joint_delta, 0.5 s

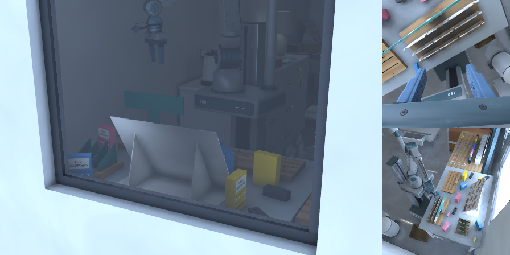R joints -45 14 -77 115 14 67 -19, 404 -145 1177, -7 2 -100, -33 -94 0, 60. Torso joints 611. Base. Camera 2016 1213 1507, -77 -57 -29, -59 81 -1

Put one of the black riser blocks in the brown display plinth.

R660754650380757562705500 B500500500
